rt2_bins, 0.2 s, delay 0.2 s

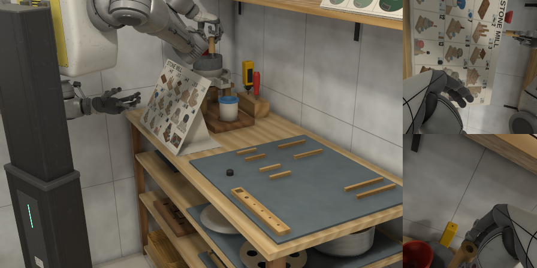R 769 55 1143, 25 4 -97, 78 -60 17, 18, tips 15 31 134, 25 67 135, 7 64 135, -11 47 60. L 296 62 1030, 20 -85 49, -85 10 52, 73, tips 11 -6 134, 26 -95 135, 7 -96 136, -11 -44 71. Base. Camera -758 -1212 1520, 70 61 -37, 65 -76 -3

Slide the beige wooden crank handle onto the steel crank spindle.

0 128 128 124 128 128 128 248 128 128 128 128 128 128 128 128 128 128 128 128 128 128 128 128 128 128 74 128 128 128 128 128 128 128 128 128 128 128 128 128 128 128
